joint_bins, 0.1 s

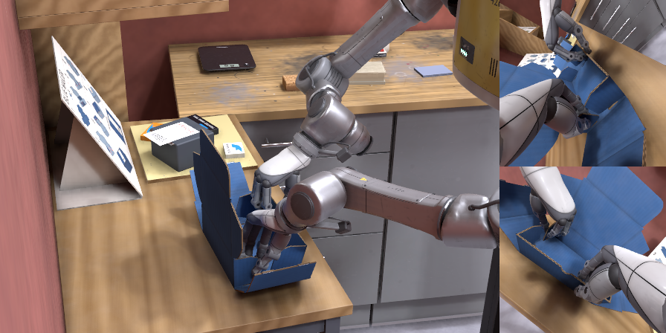R joints 39 25 -69 111 3 -86 76, 567 5 48, 10 1 -99, 99 12 10, 2, tips 17 40 135, 25 58 135, 6 57 134, -12 56 131. L joints 42 50 -60 105 58 -41 -33, 653 157 39, 41 4 -91, -10 100 0, 0, tips 17 -42 133, 25 -55 135, 7 -55 134, -11 -55 131. Torso joints 862. Base. Camera 985 1333 911, -23 -85 -47, -96 27 -1

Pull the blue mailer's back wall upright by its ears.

129 128 129 130 129 126 127 24 128 128 128 128 128 128 128 128 128 128 129 128 128 128 128 128 128 128 128 0 128 128 128 128 128 128 128 128 128 128 128 128 128 128 128 128
